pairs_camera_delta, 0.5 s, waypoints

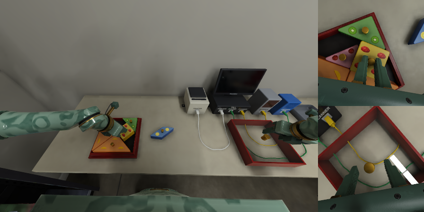R 544 135 503, 18 35 92, 88 37 -31, 54. L -184 119 547, 24 37 90, 81 43 -39, 15. Base. Head 1 49. Camera 1428, 0 -66 -75

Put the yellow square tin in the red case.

R: position x=+0 y=+0 z=-1 rotation rx=+0.1 ry=-0.3 rz=+0.2 | L: position x=-4 y=+16 z=+18 rotation rx=+0.0 ry=-0.2 rz=-0.2 grip=-15 | base forward=+0 left=+0 turn_left=+0.0 | head pan=-0.2 tilt=-0.1
